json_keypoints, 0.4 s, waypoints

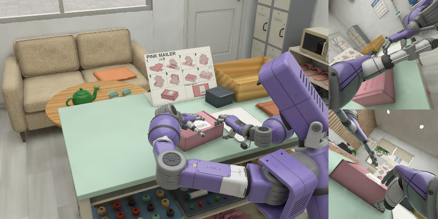R 558 -4 894, 69 7 -72, 72 9 69, 53, tips 15 13 124, 21 81 126, 4 82 125, -12 79 122. L 581 153 913, 8 -22 -97, -33 92 -23, 96, tips 122 -1 31, 26 -141 99, 5 -150 104, -18 -143 100. Base. Camera -353 847 1679, 75 -45 -48, -52 -85 -1
{"right": {"points": [475.2, -12.5, 981.1, 531.3, -7.1, 869.0, 584.0, -0.9, 919.7], "thumb": [14.5, 13.0, 124.3], "index": [21.2, 81.2, 125.6], "middle": [4.0, 81.5, 125.5], "ring": [-12.5, 79.3, 122.0]}, "left": {"points": [571.5, 179.1, 1029.3, 561.5, 206.3, 899.3, 599.6, 100.0, 925.8], "thumb": [122.2, -1.4, 31.5], "index": [26.4, -141.4, 99.0], "middle": [4.8, -150.5, 104.4], "ring": [-17.5, -142.6, 99.9]}, "base": [0.0, 0.0, 0.000]}

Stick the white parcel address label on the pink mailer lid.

{"right": {"points": [501.6, -98.8, 1058.0, 528.1, -87.4, 927.9, 610.2, -48.0, 999.8], "thumb": [15.5, -10.7, 123.5], "index": [21.2, 101.0, 125.7], "middle": [3.9, 104.0, 125.4], "ring": [-12.5, 104.0, 121.2]}, "left": {"points": [564.6, 264.7, 1071.9, 549.4, 297.6, 943.6, 596.2, 193.4, 963.8], "thumb": [122.2, -1.2, 30.9], "index": [26.4, -141.3, 99.1], "middle": [5.3, -149.7, 105.1], "ring": [-17.8, -142.5, 100.0]}, "base": [0.1, 0.1, 0.000]}
